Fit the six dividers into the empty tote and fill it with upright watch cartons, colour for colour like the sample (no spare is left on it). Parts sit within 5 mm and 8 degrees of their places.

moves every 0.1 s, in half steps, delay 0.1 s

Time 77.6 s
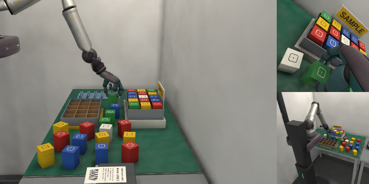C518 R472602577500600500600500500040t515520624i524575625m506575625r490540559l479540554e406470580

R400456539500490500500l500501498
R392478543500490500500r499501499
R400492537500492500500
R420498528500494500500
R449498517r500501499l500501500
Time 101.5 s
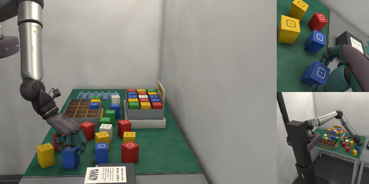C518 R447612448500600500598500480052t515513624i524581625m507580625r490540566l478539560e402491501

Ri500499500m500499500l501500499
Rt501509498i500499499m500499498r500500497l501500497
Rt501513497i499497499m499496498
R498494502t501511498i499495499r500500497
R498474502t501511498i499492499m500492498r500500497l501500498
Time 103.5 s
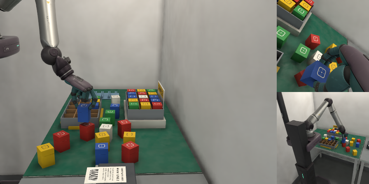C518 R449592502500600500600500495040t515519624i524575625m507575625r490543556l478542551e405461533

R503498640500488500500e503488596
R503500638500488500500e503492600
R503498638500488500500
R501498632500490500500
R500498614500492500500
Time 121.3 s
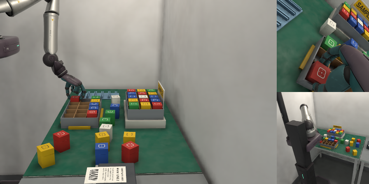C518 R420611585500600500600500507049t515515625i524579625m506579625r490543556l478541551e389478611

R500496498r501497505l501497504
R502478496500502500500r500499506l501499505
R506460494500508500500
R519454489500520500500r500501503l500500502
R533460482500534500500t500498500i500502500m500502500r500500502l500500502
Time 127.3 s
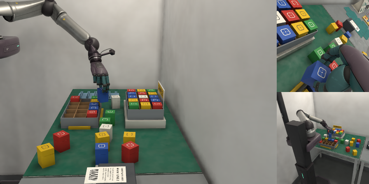C518 R460592563500600500548500412040t515520624i524575625m506575625r490542557l478541551e379493623

R443498509500452500500
R443500509500452500500
R441498509500452500500
R443498509500452500500
R443496511500452500500e545412402
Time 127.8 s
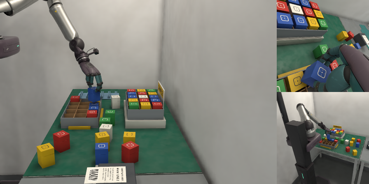C518 R448592565500600500575500434040t515520624i524575625m506575625r490542557l478541551e381473615

R445498513500452500500e545426402
R445496513502452500500e539440408
R445498513502450500500
R443498513502450500500
R443498513502452500500
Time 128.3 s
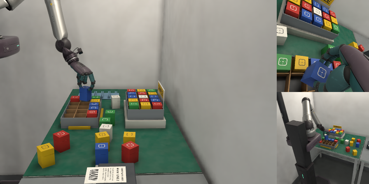C518 R437592567500600499593500463040t515520624i524575625m506575625r490542557l478541551e389458597

R443498511502452500500
R443498511502452500500
R443498511502456500500
R447498509502464500500
R464498506502476500500
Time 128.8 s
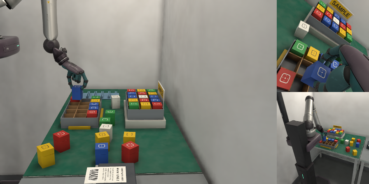C518 R426592570500600499600500497040t515520624i524575625m506575625r490542557l478541551e393455587

R478500503
hold
R496500498
hold
hold
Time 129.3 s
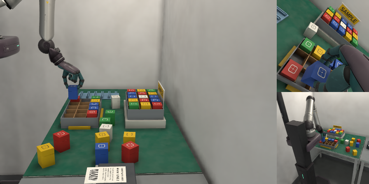C518 R422592571500600500600500507040t515520624i524575625m506575625r490542557l478541551e394455585

hold
hold
R498498496
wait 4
R498520498
R496544498500500498500
R496572498
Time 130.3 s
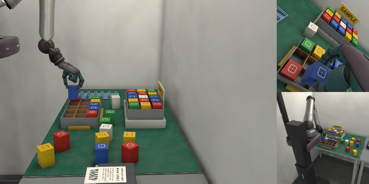C518 R422592571500600500600500507040t515520624i524575625m506575625r490542557l478541551e395456585

R496588500500500496500
R494586500
R494572500t501509499i499495499m500495499
R494546498t500503500i500498500m500498500
Rt500499500i500501500m500501500e505530512
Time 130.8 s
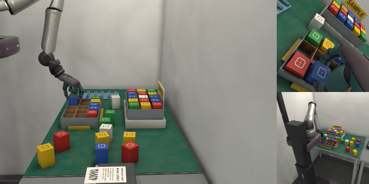C518 R421608571502600500600498507040t515520624i524575625m506575625r490542557l478541551e404474589

Rt500497500i500504500m500504500
Rt500497500i500504500m500504500
Ri500503500m500503500
Rt500498500m500501500r500499502l500500502
Rr500498506l500499503
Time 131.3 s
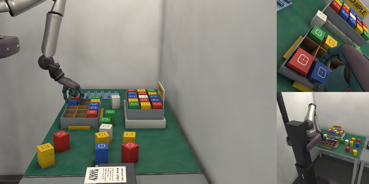C518 R421611571502600500600498507048t514516624i524579625m506579625r490542557l478541551e404478591

R500494498l501498506
R502474492t501499500
R507454480t501497500i500502500m500502500r500500502l500500503
R521450447r500500502l500500502
R537462412500500500500t500498500i500502500m500502500l500500502
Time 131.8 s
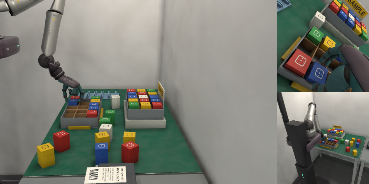C518 R421608570502600500600498507051t515514624i524580625m506580625r490540563l479539557e404474589

R550478380r500500502
R557490369r500500502
R559494363500498500500
R557498363e526502385
R557498363
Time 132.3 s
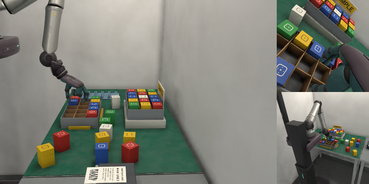C518 R431604549502600500600498508055t515512624i524582625m506581625r490540566l479539559e409469569

R557498363
R557498363500498500500
R557498363
R557498363e499518402
R557498365e497522410
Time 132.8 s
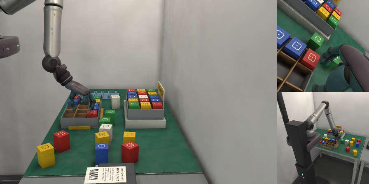C518 R444604521501600500600499509055t515512624i524582625m506582625r490540566l479539559e412470545

R557498365498500502500e496528416
R557498365e496536420
R557498365500498500500e496544424
R557498365500498500500
R557498367
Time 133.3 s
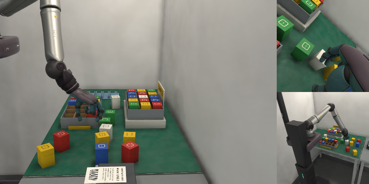C518 R456604493500600500600500510055t515512624i524582625m506582625r490540566l479539559e411476528

R557498367
R557498369
R557498371498498500500
R548502390
R538504414
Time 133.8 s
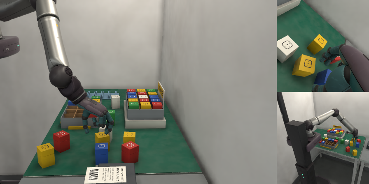C518 R468604465500600500599500511055t515512624i524582625m506582625r490540566l479539559e410491514

R523504449
hold
hold
hold
hold
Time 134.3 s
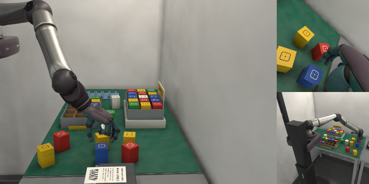C518 R473605453500600500599500511055t515512624i524582625m506582625r490540566l479539559e408502507

hold
hold
hold
R498496504
hold
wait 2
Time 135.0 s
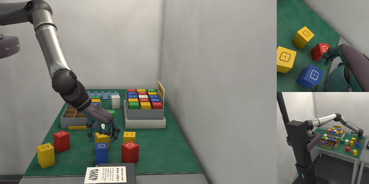C518 R474604454500600500599500511055t515512624i524582625m506582625r490540566l479539559e408501508

R498514502
R498530504
R496544504
R496542504
R496530502
R498514502
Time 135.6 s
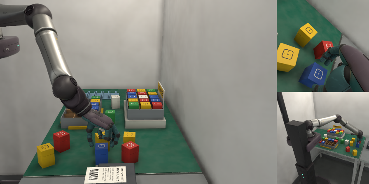C518 R473610454500600500599500511055t515512624i524582625m506582625r490540566l479539559e407506507

hold
Rt500506500i500494500m500494500
Rt500512500i500488500m500488500
Rt500501500i500498500m500498500
Rt500505500i500499500m500499500r500500499
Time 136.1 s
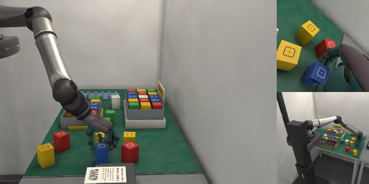C518 R473612454500600500599500511044t515517624i524576625m506576625r490540566l479539559e407508506

Rt501510498i499498499m500498498r500500497l500500498
Rt501514497i499494499m500494498l501500497
R498494502t501512498i499494499r500500497
R498472502t500511498i500492499m500493499r500500497l501501498
R498442502l500500498
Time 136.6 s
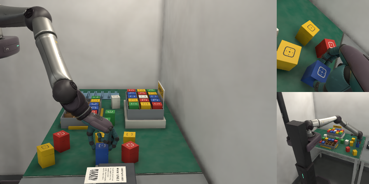C518 R473612454500600500599500511041t516520624i523576625m506576625r491540562l479540556e407508506

R496408508r500500497l500500498
R489386521i499494499l500500498
R473400555t501512498r499500497l500501498
R455430588
R442464615502502500500r500501498l500501498
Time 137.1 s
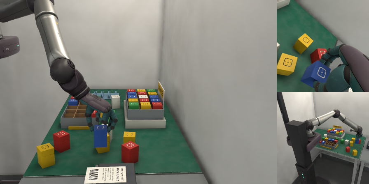C518 R471595459501600499599500511040t515520624i524575625m507575625r490540558l479540553e409492512

R435484627
R433496633
R433498633r499501499l500501499
R433500633
R433498633500500502500
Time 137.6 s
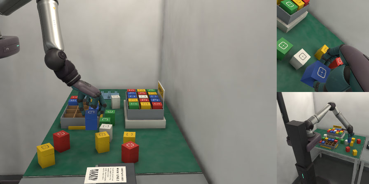C518 R459592484501600500599499510040t515520624i524575625m507575625r490541557l478542551e408472526

R431500633500502502500r500502499
R433498633
R431500631
R433498631
R433500631
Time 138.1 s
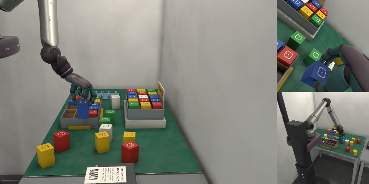C518 R445592512500600500600500509040t515520624i524575625m507575625r490543556l478542551e406461540

R433498629500502500500e491482596
R433500629e489488604
R433498629e485492607
R433500627500502502500e478494609
R436500623e475494607
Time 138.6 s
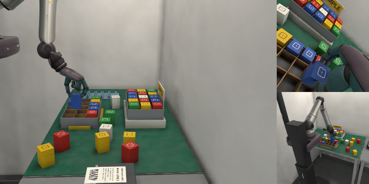C518 R432592539501600500600499508040t515520624i524575625m507575625r490543556l478542551e404458559

R444500607e471496595
R454498586e472498577
R471498551
R485498525
R494500508502500500500
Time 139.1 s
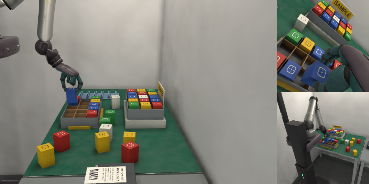C518 R423592557500600499600500508040t515520624i524575625m507575625r490543556l478542551e399457578

hold
R498498498
hold
R498510498
R498530496500500498500
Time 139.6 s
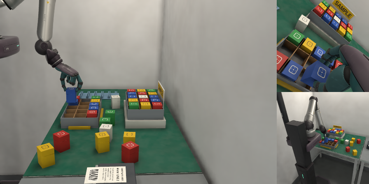C518 R422592558500600500600500507040t515520624i524575625m507575625r490543556l478542551e399457578

R500558496
R500582496498502496500
R500590496
R498582496
R496560496t500506499i500497499m500497499e523572513
